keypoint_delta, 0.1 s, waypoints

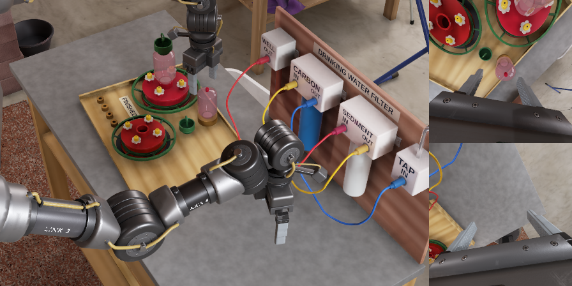R 119 1150 953, 0 100 0, 18 0 -98, 110. L -33 1230 1485, 0 100 0, 62 0 79, 73. Camera 1388, 0 70 71, 100 0 0

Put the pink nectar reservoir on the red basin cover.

R500500500 L509501508495500504506500496
